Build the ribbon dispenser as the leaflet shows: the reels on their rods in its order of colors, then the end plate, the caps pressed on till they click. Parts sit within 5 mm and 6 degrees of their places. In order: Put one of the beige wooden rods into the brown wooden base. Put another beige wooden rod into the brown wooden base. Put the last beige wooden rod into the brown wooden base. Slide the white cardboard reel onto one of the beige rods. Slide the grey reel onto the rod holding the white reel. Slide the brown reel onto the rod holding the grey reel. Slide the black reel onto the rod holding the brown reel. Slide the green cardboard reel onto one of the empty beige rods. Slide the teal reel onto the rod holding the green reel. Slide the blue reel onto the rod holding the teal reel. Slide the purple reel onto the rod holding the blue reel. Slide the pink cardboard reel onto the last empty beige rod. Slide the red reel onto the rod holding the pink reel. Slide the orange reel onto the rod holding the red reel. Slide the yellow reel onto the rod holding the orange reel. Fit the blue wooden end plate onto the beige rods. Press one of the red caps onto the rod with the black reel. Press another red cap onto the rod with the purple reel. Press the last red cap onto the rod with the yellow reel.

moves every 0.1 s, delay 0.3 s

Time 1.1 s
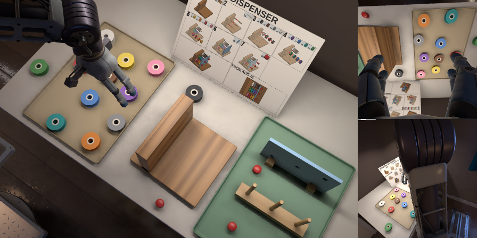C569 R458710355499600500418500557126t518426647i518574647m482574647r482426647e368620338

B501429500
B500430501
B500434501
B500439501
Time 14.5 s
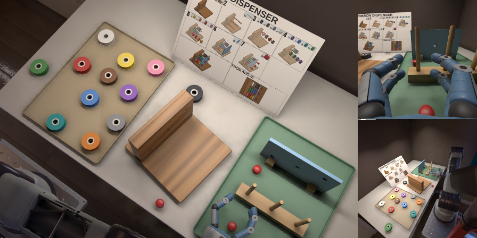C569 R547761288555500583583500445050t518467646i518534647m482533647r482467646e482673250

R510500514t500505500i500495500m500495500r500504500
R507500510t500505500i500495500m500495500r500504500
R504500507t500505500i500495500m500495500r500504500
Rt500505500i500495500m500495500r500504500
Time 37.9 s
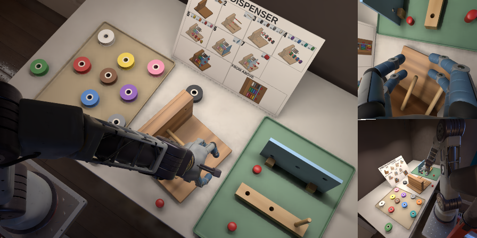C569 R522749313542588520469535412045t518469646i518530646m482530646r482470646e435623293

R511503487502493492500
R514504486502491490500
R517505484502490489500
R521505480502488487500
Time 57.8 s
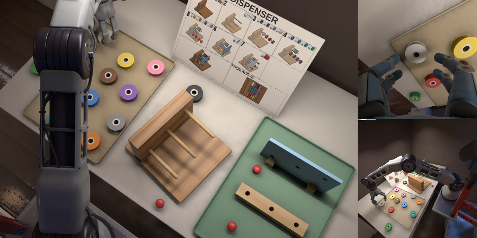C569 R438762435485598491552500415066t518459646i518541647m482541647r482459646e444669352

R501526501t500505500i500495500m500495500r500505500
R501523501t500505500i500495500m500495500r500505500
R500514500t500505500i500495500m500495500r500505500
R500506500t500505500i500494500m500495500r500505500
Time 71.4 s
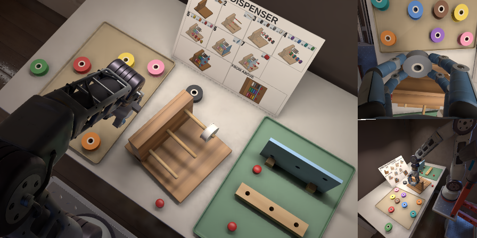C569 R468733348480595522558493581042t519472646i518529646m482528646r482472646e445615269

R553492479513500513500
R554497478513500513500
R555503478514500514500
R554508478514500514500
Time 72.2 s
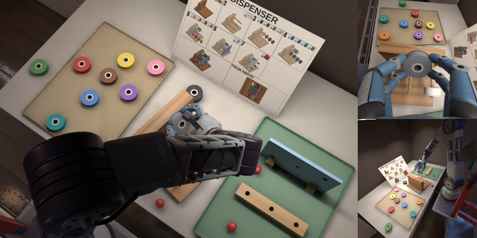C569 R507726333449567554563486577042t519472646i518529646m482528646r482472646e470620273

R547529481514500513500
R544533483514501513500
R536536486513501513500
R528536488511500512500
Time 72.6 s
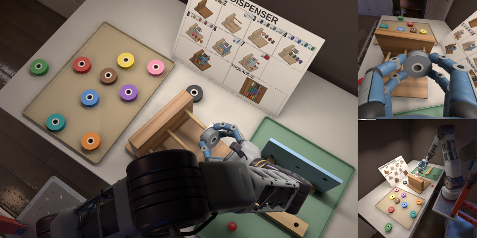C569 R528733324438545565566484574042t519472646i518529646m482528646r482472646e500635272

R517528493508500508500
R509519497505501505500
R502508499
R501504499
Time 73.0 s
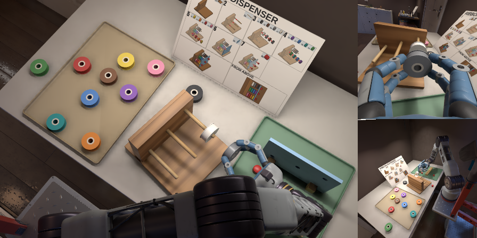C569 R542747319433521571569483571042t519472646i518529646m482528646r482472646e525658269

R500500500
hold
hold
hold
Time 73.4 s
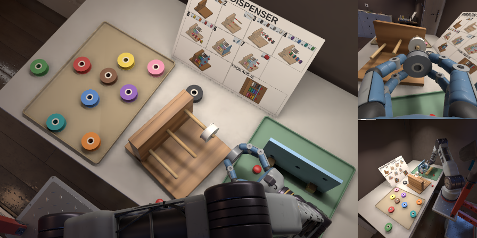C569 R544750318433517572570483570042t519472646i518529646m482528646r482472646e529665268

R496499504
R491499509501499501500
R484499517502499501500
R478500522502499502500
R477499522
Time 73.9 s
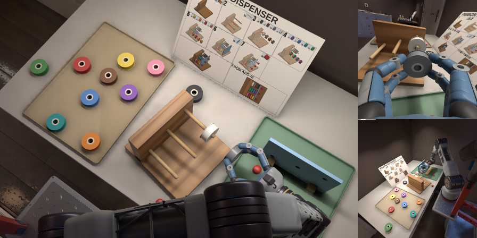C569 R543750319433517572570483570042t519472646i518529646m482528646r482472646e529664268

R481500519501500501500
R485500515
R487500513
R488499511
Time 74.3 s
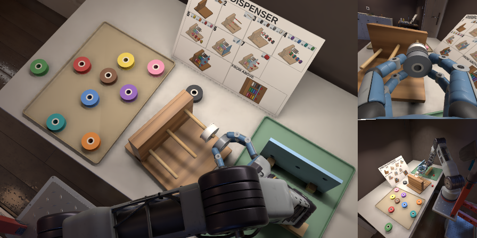C569 R534750328431514571569483570042t519472646i518529646m482528646r482472646e527663274

R489499511
R491500509
R494500506
hold
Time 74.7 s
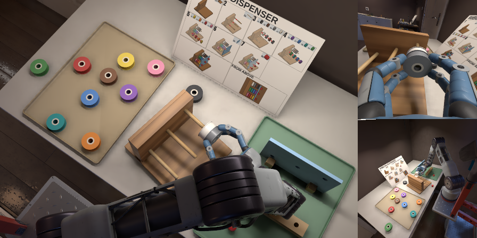C569 R529750333432514572569483570042t519472646i518529646m482528646r482472646e525661278

R499500501
hold
hold
hold
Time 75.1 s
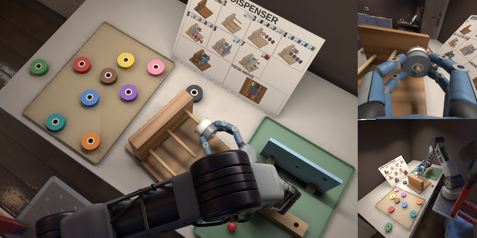C569 R527750335432514572569483570042t519472646i518529646m482528646r482472646e524660280

Rt500510497i501485496m501486496r501514496
R501500499t500504499i500495499m500495499r500505499
Rt500499500i500501500m500501500r500499500
hold
Rt500499500
Ri500501500m500501500r500499500
Rt500497500i500503500m500503500r500497500
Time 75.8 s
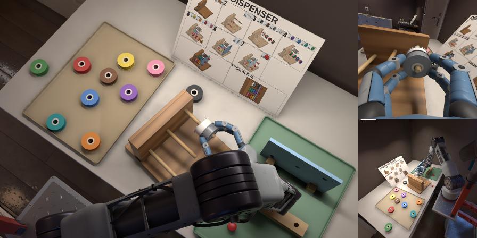C569 R527750335432514572569483570045t519470646i518531646m482530646r482470646e524660280

Rt500493500i500507500m500508500r500492500
R503500498t500490500i500510500m500511500r500490500
R506500495i500507500
R510495490499499499500m500505500
R512487488498498496500
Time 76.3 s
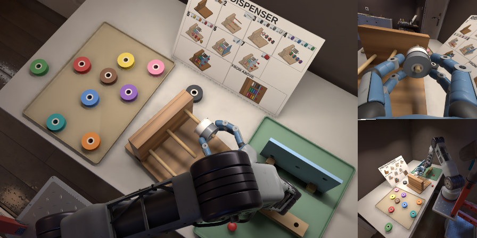C569 R527750335432514572569483570051t519467646i518534646m482533646r482467646e524660280

R509473492497496491500
R502461498496494488500
R491453507495493485500
R481454515494493483500
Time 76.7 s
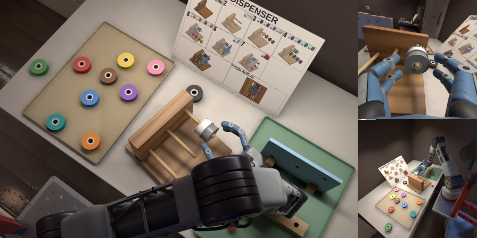C569 R531747332431516571568482571065t519459646i518541646m482541646r482460646e524659277

R470461523493493482500
R464470528493493483500
R459480532493493483500
R456489534494492483500
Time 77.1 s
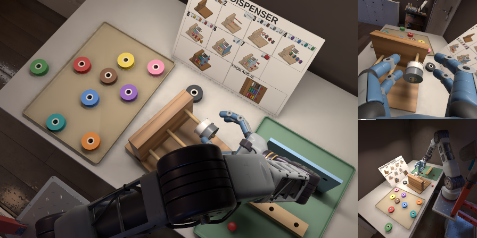C569 R527731333430535562557474578066t519459646i518541646m482541646r482460646e508642278

R454497535494492482500
R454502535493492482500
R455506534493493482500
R455510534494493483500
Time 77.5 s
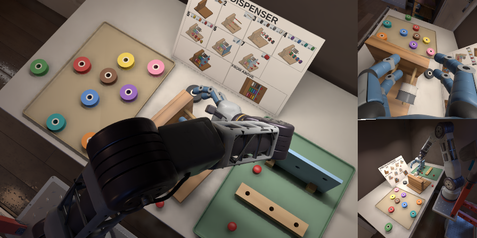C569 R509722348437560549539470587066t519459646i518541646m482541646r482460646e480626283

R455512533494493483500
R456515534494493483500
R456517533494493482500
R457519533494493482500
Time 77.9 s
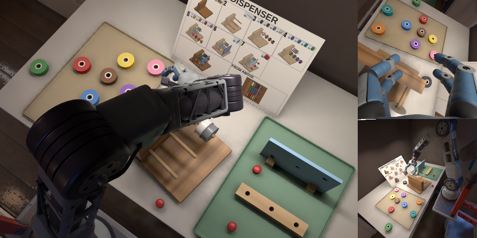C569 R492726359448577538524470593066t519459646i518541646m482541646r482460646e468622285

R457521532494492482500
R458524532494492483500
R457526531494493483500
R459528531494493483500
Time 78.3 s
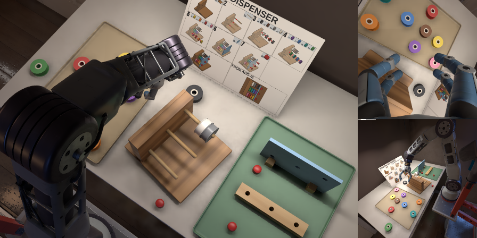C569 R473734374469592524504476597066t519459646i518541646m482541646r482460646e456622294

R460532530494493483500
R463535528494493483500
R467536523495493484500
R474535518496494486500
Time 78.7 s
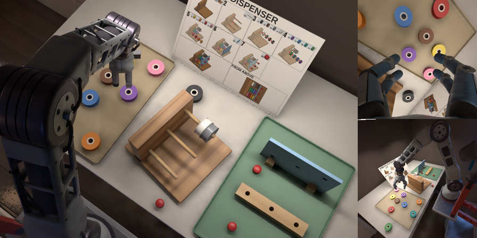C569 R458744385488598514491485598066t519459646i518541646m482541646r482460646e449625304

R483527512497495490500
R491518506498497493500
R496508502
hold
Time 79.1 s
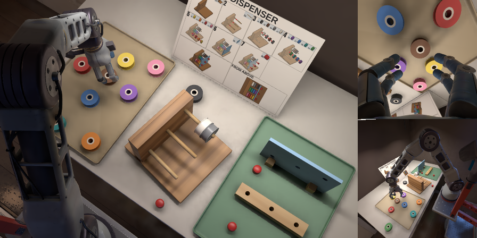C569 R445759395511599506479497598066t519459646i518541646m482541646r482460646e439634321

hold
hold
R501506500t500504500i500496500m500496500r500504500
R501514500t500505500i500495500m500495500r500505500
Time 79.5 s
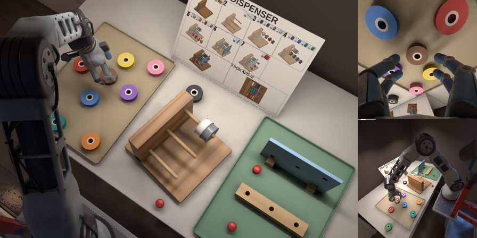C569 R443763397517599504476500597066t519459646i518541646m482541646r482460646e436638325

R501522500t500505500i500495500m500495500
R501525500t500505500i500495500m500495500r500505500
R501521500t500505500i500495500m500495500r500505500
R500514500t500505500i500495500m500495500
R500506500t500505500i500495500m500495500r500505500
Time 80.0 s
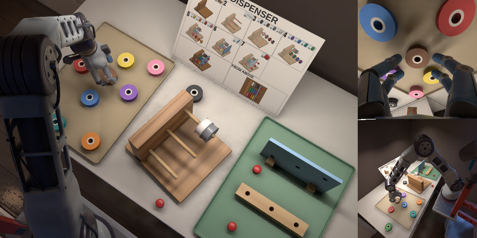C569 R443768397517599504476500597057t519463646i518537646m482537646r482464646e436640328

Rt500505500i500495500m500495500r500504500
Rt500505500i500495500m500495500r500504500
Rt500503499i500496499
R500499500t500508498i500488497m500489497r500511497
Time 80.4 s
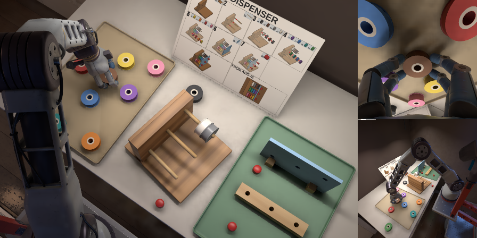C569 R444775397517599504476500597046t519469647i518532646m482532646r482469646e436643332

R500496500t500513496i500481495m500481495r500519495
R500490500t499514496i500480494m500480494r500520494
R501479500501501502500
R503469499501502504500m500482495
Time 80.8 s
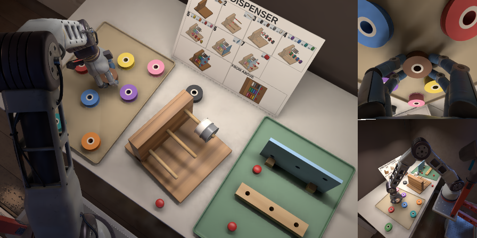C569 R444774397517599504476500597041t519472646i518529646m482529646r482471646e436643331

R508458495502504508500
R514453491504505511500
R521451485505506514500
R527455480505507515500
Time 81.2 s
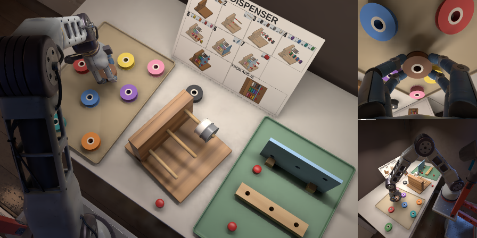C569 R444765396513599505478498598040t519472646i518529646m482528646r482471646e437639327

R533460475505507516500
R537465471505507516500
R541471469506507516500
R542475468506507515500
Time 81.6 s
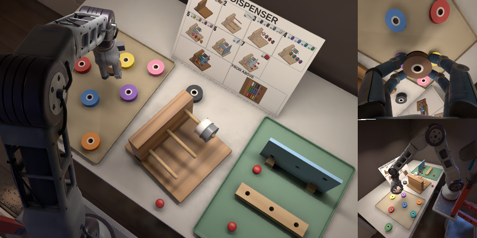C569 R453746390494599512489487599040t519472646i518529646m482528646r482471646e445628310

R544480466505507515500
R544483465505507516500
R545487465505507516500
R545489465505507516500
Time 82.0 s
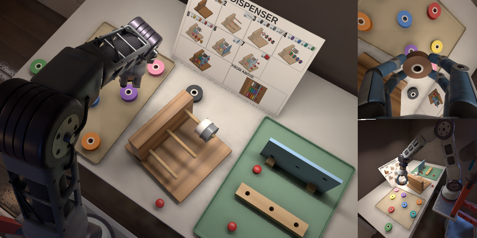C569 R469734377473594523503477597040t519472646i518529646m482528646r482471646e453621294

R546492464505507515500
R546494464506507515500
R546497464506506516500
R546500464505506516500
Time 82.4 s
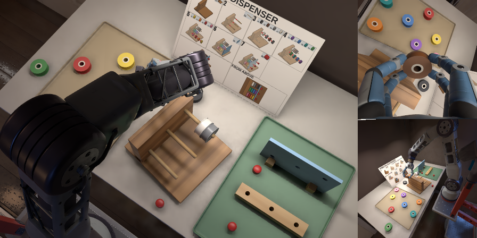C569 R487728363455583533518472594040t519472646i518529646m482528646r482471646e462621286

R546503464505507516500
R545504464506507515500
R545508464506507515500
R545511464506507516500
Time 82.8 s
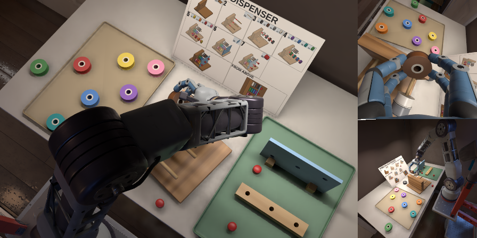C569 R505726348442568545534470589040t519472646i518529646m482528646r482471646e476624283

R544515465506507516500
R542519466505507516500
R539526468505507516500
R535533472506507516500
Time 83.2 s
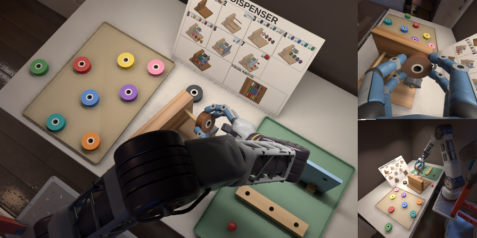C569 R524729334434549557550472582040t519472646i518529646m482528646r482471646e496633279

R527538478506506514500
R518539485505505512500
R509531492504504509500
R504520497502503506500
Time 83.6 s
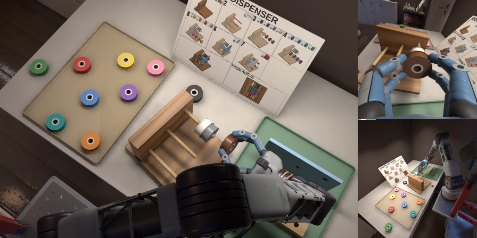C569 R540739321431529567563478574040t519472646i518529646m482528646r482471646e518650272

R501509499501502503500
hold
hold
hold
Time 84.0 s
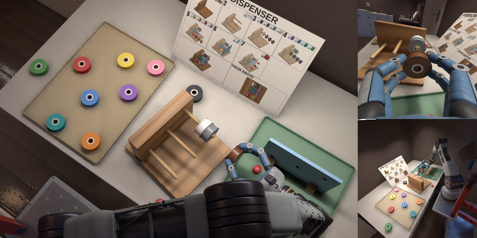C569 R544750319432517571569483570040t519472646i518529646m482528646r482471646e530665268

R496500505
R491500510
R483499517501500501500
R477499521502499502500
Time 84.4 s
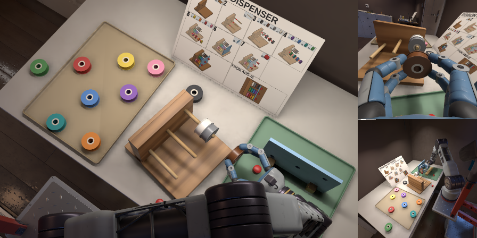C569 R544750319432517572570483570040t519472646i518529646m482528646r482471646e530665268

R477500522502499502500
R481500519
R484499515
R486499513
